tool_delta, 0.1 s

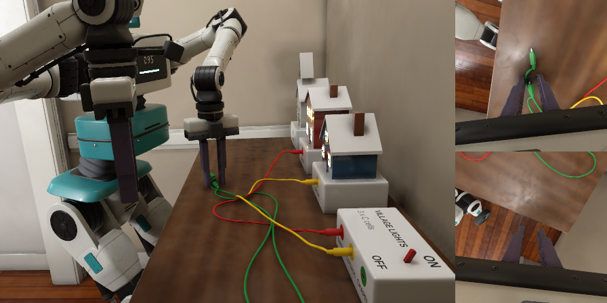R -156 200 512, 0 100 0, 20 0 -98, 29. L -51 336 896, 0 100 0, 94 0 34, 28. Base. Camera 352, -1 28 96, 100 5 0

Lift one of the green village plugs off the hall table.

R500500500 L500500500500500500476 B500500500
